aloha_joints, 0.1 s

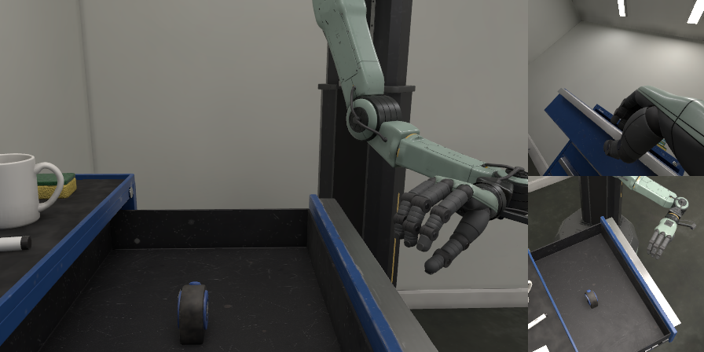R joints -77 19 60 -90 -90 100, 445 448 111, 78 -17 -61, 59 -13 80, 36, tips 19 29 149, 27 84 150, 5 84 150, -16 84 145. Torso joints 727. Camera 1049 682 368, -71 -66 -24, -68 74 0
[-1.348, 0.334, 1.055, -1.566, -1.567, 1.751, 0.31, 0.019, 0.029, 0.149, 0.027, 0.084, 0.150, 0.005, 0.084, 0.150, -0.016, 0.084, 0.145, 0.727]

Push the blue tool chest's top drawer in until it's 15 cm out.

[-1.357, 0.385, 0.882, -1.591, -1.592, 1.871, 0.31, 0.020, 0.029, 0.149, 0.027, 0.084, 0.149, 0.005, 0.083, 0.150, -0.016, 0.084, 0.145, 0.727]
